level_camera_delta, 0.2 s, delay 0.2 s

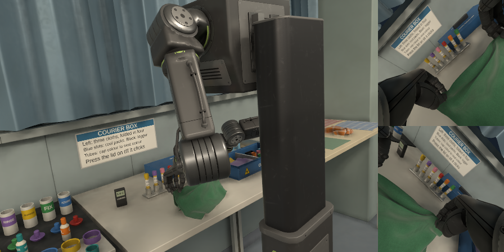R 55 392 1039, -3 100 4, -65 -5 75, 0, tips 15 37 101, 17 50 105, 3 49 104, -11 46 102, -23 47 92. L -76 395 914, -3 100 4, 63 5 -77, 0, tips 14 -38 102, 19 -48 105, 3 -47 104, -11 -43 103, -23 -44 92. Base. Camera 473, -2 19 98, 99 10 0

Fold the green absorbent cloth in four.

R490460512502500502501t500511495i500489496m500496498r500500500l500500500 L485460515502500502500t501487494i499511495m500504498r500500500l500500500 B500500500
